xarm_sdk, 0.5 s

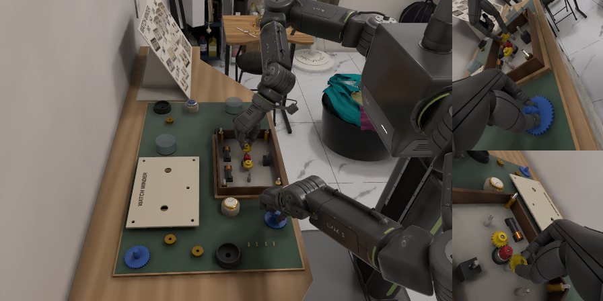R 432 -64 888, 0 0 -100, 87 49 1, 3, tips 13 27 104, 13 50 105, 5 37 55, -9 33 49, -18 33 45. L 378 155 850, 0 0 -100, -34 94 0, 4, tips 13 -27 105, 14 -49 106, 6 -37 54, -8 -35 48, -18 -34 44. Base. Camera 552 685 1539, -6 -74 -67, -100 6 3
right.set_servo_cartesian([431.8, -64.4, 887.9, 179.7, -0.1, 119.7])
right.set_gripper_position(35)
right.move_thumb(12.6, 27.3, 104.3)
right.move_index(13.2, 49.7, 105.1)
right.move_middle(5.4, 36.7, 54.5)
right.move_ring(-8.5, 33.3, 49.3)
right.move_little(-17.6, 32.6, 44.8)
left.set_servo_cartesian([377.6, 154.8, 849.6, 179.9, 0.1, -160.0])
left.set_gripper_position(40)
left.move_thumb(12.6, -26.7, 104.5)
left.move_index(13.6, -49.3, 105.7)
left.move_middle(5.9, -37.0, 54.1)
left.move_ring(-8.5, -35.1, 48.2)
left.move_little(-18.2, -34.5, 43.7)
base.move(0.0, 0.0, 0.0)

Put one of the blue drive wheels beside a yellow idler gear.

right.set_servo_cartesian([431.7, -64.0, 876.6, 179.7, -0.1, 119.7])
right.set_gripper_position(0)
right.move_thumb(12.8, 34.4, 102.4)
right.move_index(14.2, 42.6, 103.0)
right.move_middle(5.3, 36.7, 54.4)
right.move_ring(-8.8, 33.6, 49.2)
right.move_little(-17.1, 32.5, 44.6)
left.set_servo_cartesian([377.7, 155.0, 849.5, 179.9, 0.1, -160.0])
left.set_gripper_position(0)
left.move_thumb(14.0, -35.7, 101.9)
left.move_index(14.4, -40.3, 103.5)
left.move_middle(5.8, -36.9, 54.4)
left.move_ring(-8.7, -34.8, 48.6)
left.move_little(-17.9, -34.5, 43.6)
base.move(-0.2, -0.2, 0.0)
